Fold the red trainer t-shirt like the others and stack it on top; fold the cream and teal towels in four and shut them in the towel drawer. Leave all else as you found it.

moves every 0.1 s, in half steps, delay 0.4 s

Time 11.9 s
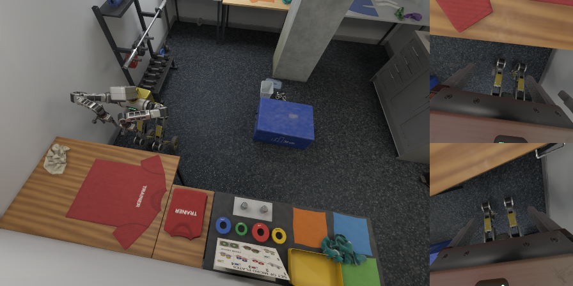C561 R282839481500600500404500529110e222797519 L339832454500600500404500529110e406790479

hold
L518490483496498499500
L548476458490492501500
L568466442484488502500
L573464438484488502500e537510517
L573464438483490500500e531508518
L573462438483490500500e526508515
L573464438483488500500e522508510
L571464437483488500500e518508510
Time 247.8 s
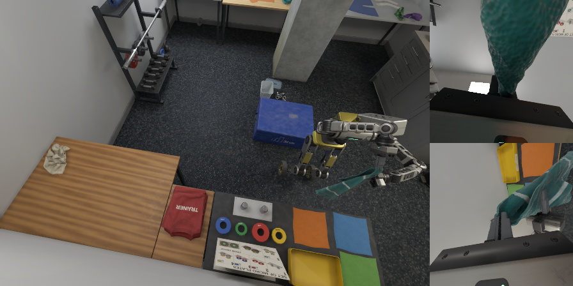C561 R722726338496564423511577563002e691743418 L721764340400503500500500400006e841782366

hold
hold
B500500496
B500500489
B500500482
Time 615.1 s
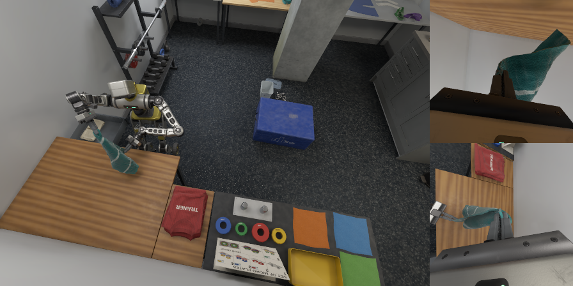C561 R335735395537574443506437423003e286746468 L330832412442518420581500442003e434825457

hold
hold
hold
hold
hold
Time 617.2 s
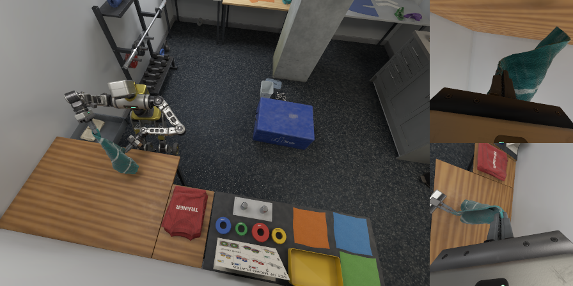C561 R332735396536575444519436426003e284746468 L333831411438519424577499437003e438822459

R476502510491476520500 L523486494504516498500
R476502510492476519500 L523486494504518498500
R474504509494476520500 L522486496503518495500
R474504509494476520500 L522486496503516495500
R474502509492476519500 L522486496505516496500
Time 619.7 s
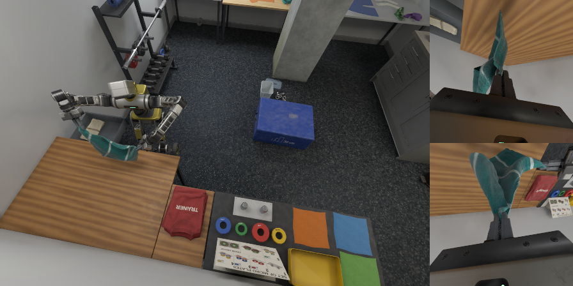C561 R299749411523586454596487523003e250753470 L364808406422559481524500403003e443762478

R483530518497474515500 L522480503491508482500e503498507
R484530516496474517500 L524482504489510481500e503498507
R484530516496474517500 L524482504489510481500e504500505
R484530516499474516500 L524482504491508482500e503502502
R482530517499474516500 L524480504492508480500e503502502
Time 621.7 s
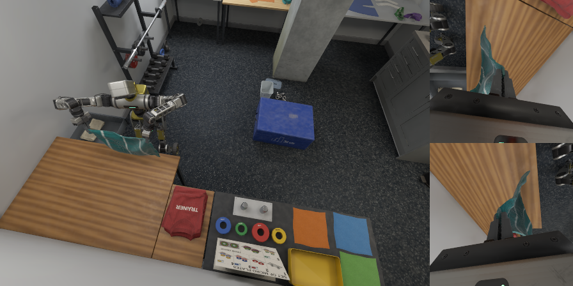C561 R284785429511592463529533590003e224770479 L388788411474592471492467406003e444760483

hold
hold
hold
hold
hold
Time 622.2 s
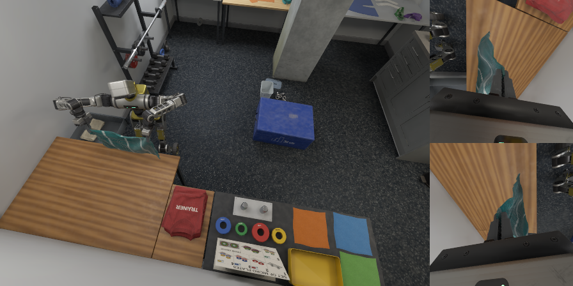C561 R284787430510593463522534592003e223772480 L390787412478593469490467406003e444759483

hold
hold
hold
hold
hold
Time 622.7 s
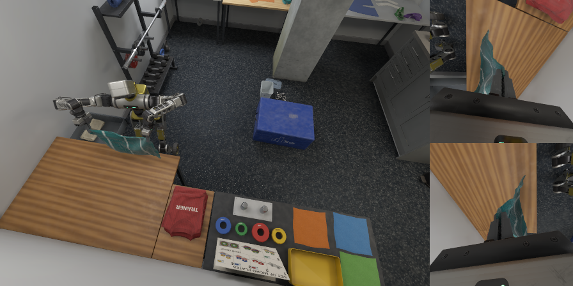C561 R284787430510593463522534591003e223772480 L390787412478593470490467406003e444759483

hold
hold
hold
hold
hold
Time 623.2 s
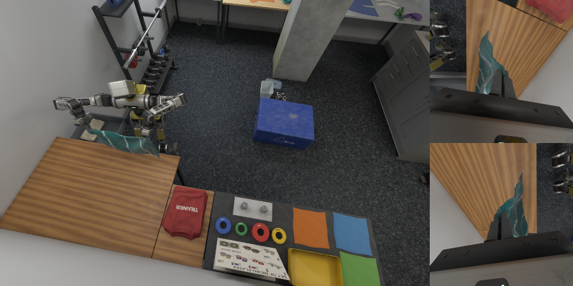C561 R284787430510593463522534591003e223772480 L390787412478593470490467406003e444759483

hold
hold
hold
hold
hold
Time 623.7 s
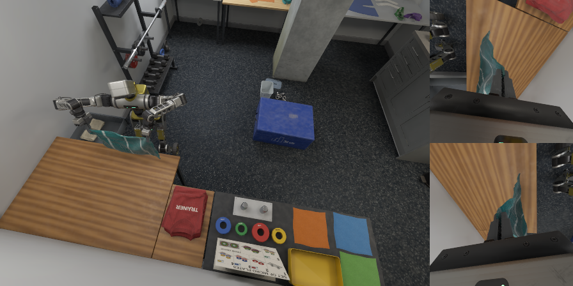C561 R284787430510593463522534591003e223772480 L390787412478593470490467406003e444759483

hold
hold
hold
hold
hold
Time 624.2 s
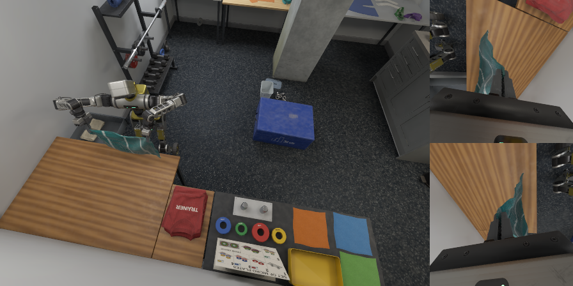C561 R284787430510593463522534591003e223772480 L390787412478593470490467406003e444759483

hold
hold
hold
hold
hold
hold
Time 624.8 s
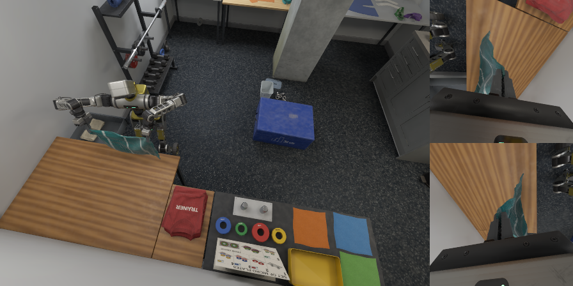C561 R284787430510593463522534591003e223772480 L390787412478593470490467406003e444759483

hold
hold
R497514501 L503514499
R494530501 L506528499
R493536500 L507536497
R493534500 L508534498497500501500
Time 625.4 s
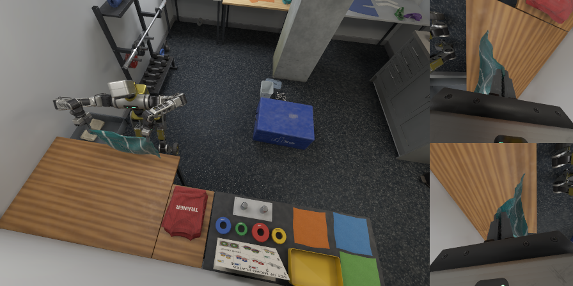C561 R284787430510593463522534591003e223772480 L390787412478593470490467406003e444759483

R493534503 L507534500
R493534503500498500500 L508534498
R494534501 L507534497
R494534501 L504534498
R496532502 L503532499
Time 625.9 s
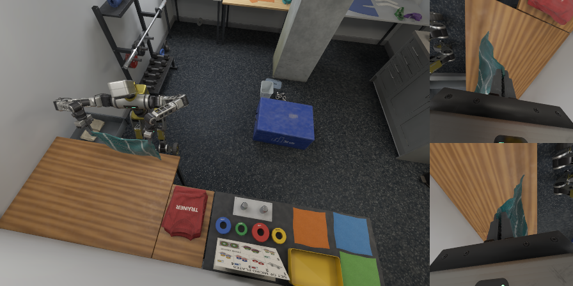C561 R282795430510593463522534591003e220776481 L391795412478592469490466407003e447762483

R497530501 L503530499
R498528499 L501528498
R499530494 L499530497e500504500
R498530492e498506503 L498532492
R498532489 L499530487
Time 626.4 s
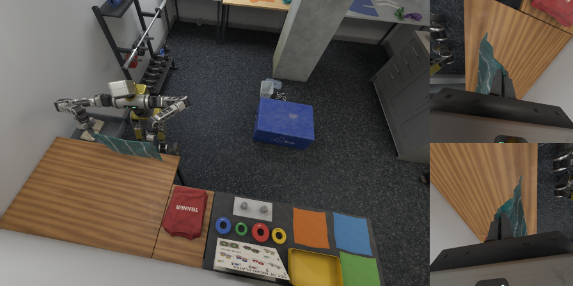C561 R281804431511592463522534592003e217781483 L392804411478592469490466407003e449766483

R497530483 L497532483
R496532481 L496532481
R495530475 L495530475
R495528472 L496526471
R494526469 L495526468
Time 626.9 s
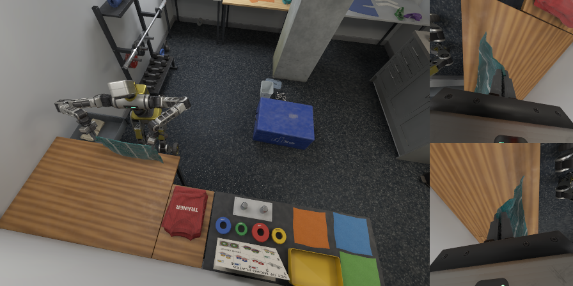C561 R280814428511593464522534592003e216784484 L392814409478592469490466407003e450768482

R495526468 L495526468
R493526467 L495524468
R493526467 L495524465
R495524465 L495526465
R496526466 L493526467
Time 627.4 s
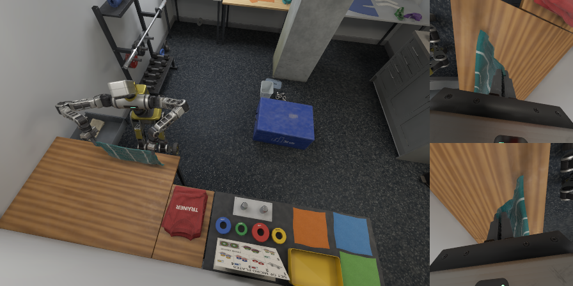C561 R279821421511593464522534592003e216787482 L391821402478592469490466406003e447769477

R495528468 L495526468
R492528468 L495528468
R494528469 L495528468
R495528468 L495528468e480506477
R495528468 L495528468
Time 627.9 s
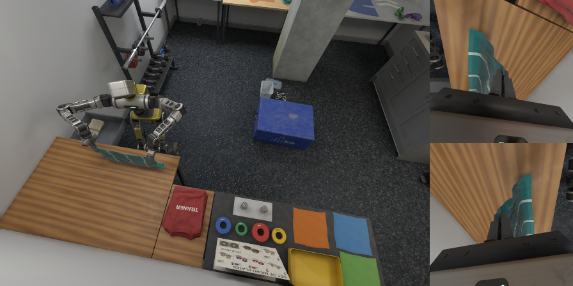C561 R277829411510593464522534592003e218790478 L389828392478592469490466406003e442772468

R494528469 L495530468
R494530469e509504487 L495530468
R494530469 L494528469
R494528469 L494528469
R494530469 L496530471
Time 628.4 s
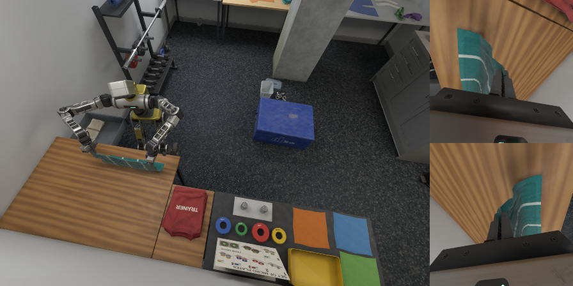C561 R276836403511593464522534592003e220792475 L388836384478592469490466406003e438774463

R496532471 L496532471
R497532472 L496532471
R495532472 L496532471
R495534472 L495534472
R495534472 L496534473
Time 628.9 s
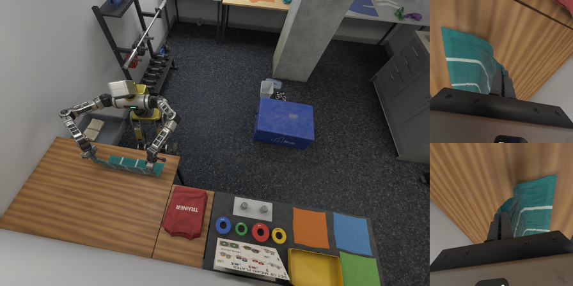C561 R274845394510593464522534592003e223795470 L386845375478592469490466406003e431780455

R495534475 L496534473
R495532475 L496534473
R495534472 L496534473
R496534471 L495534472
R495532475 L495532475
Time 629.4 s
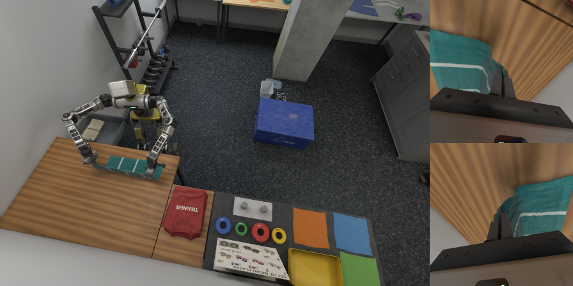C561 R273853387511593464522533592003e226798467 L385853368478592469490466406003e426786450

R497518486 L498518484
hold
R500498500
L500500500
hold
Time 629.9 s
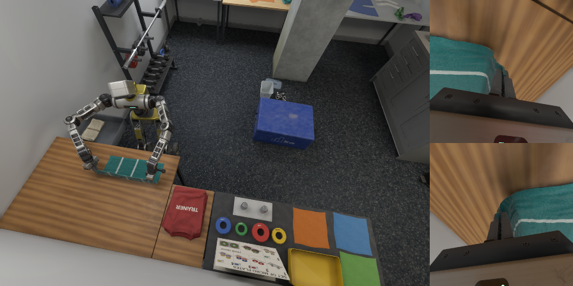C561 R272863380510593464522533592003e230803462 L384862360478592469490466406003e418795445

hold
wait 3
R502490504 L503492507
R507480507 L507482512
R508478510 L509478516
R505482513 L507480519501500498500
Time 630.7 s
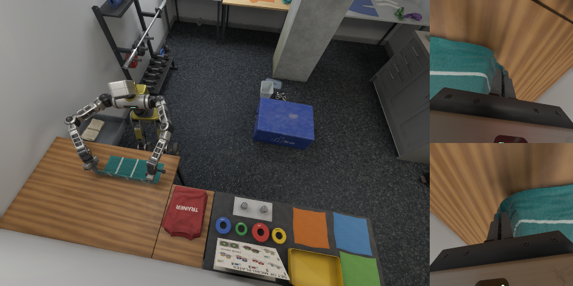C561 R272862380510593463522534592003e230803462 L384862360478592469490466407003e418795445

R505484518499502502500 L506486523
R506486523497502501500 L507488526497500501500e527472518
R505490528497500501500 L507490529e528474519
R504492529497500501500e482490519 L506490531497500501500
R506496531497500501500e482492519 L505494532497500501500
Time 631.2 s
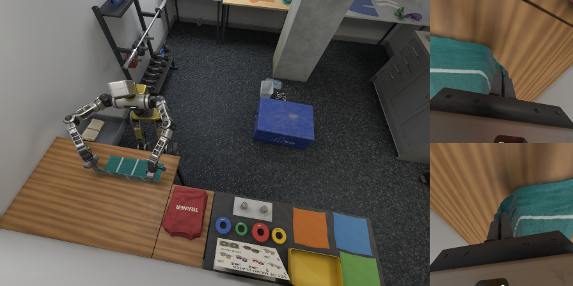C561 R273858383510592463522534592003e229801463 L385858364478593469490466406003e422791447

R505498532497500501500e485494519 L505498532497500501500e533494522
R507506533496500502500 L507504533496500499500e537504525
R507508533495502504500 L508508534494500498500e535502526
R507510536493502503500 L507510536491500499500e535502526
R504514537492500504500 L506514538491498499500e535510526
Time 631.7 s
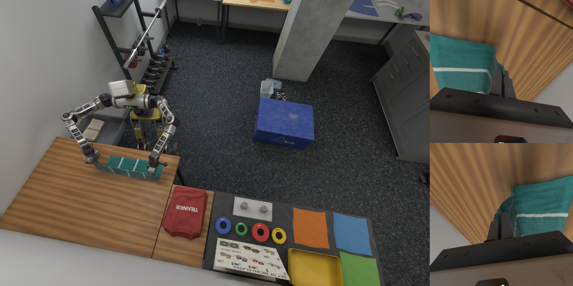C561 R275855390509591460522537590003e225799467 L387856373478592466490464407003e429785452

R505516535494500506500 L504516537491498499500e534516525
R505518532494502506500 L505518535492500497500e530518523
R506520531493502503500 L504518529491500499500e524516518
R505522528493500503500 L504520527491498499500
R504522522492500504500 L505524525491498499500
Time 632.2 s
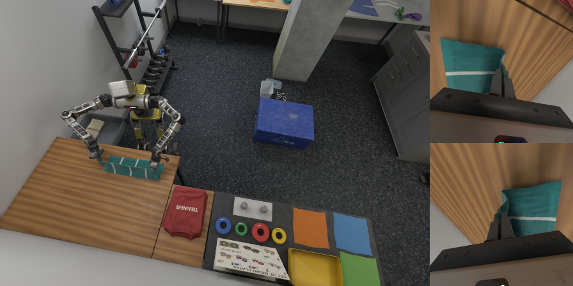C561 R276858400506589455522543588003e221800473 L389858382479589460491457410003e439786459

R504522522492502504500 L504522522491500499500e517520514
R503524524493502503500 L504524522493500500500e519528515
R503524524492500504500 L504524522493498500500
R504524522492500504500 L504524522491498499500
R504524522492502504500 L505524525491500499500
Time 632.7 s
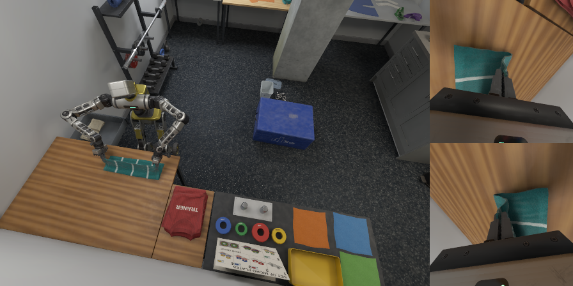C561 R278864407502586449521550584003e219802475 L390864390481586453491451414003e446789465

R503524524493502503500 L505526525491500499500
R505526525492500502500 L505526525490498501500
R504528527491500503500 L505526525490498501500
R504528527491500503500 L505526525490500501500
R505528525491500503500 L504528527490500501500
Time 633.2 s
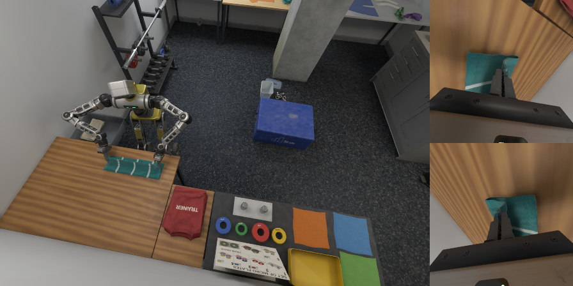C561 R279871414498582443520557580003e218807477 L391871397482582446491444418003e451796470

R503526524492502504500 L505526525490500501500
R503516517 L503516514
R501504506497500501500
R500500500
hold
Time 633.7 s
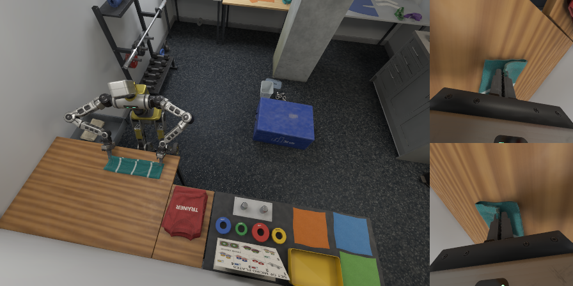C561 R280879421495577436519564575003e218813478 L392879404482577438492436423003e455803475

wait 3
R502498501501500498509 L501496503498498499510
R501496503501500498519 L501494506499498497519
R499492504 L501492506
R500490507 L501492506500500500500
R499490512 L504490512
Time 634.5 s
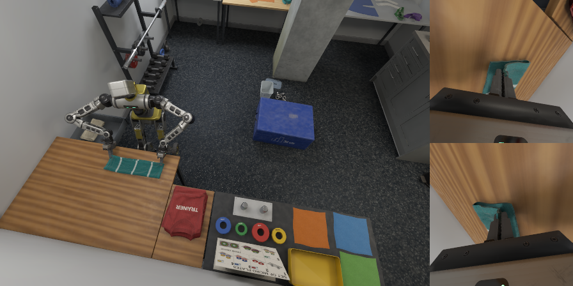C561 R280879422495576435519564574006e218813478 L392879405482576438492436424004e455804475

R499490516 L506490516
R499488519503500499500 L508490517503500499500
R498488518504500501500 L508488517504500501503
R499488516506500499500 L507486514504500501500
R499486516506500499504 L507486514506500499503
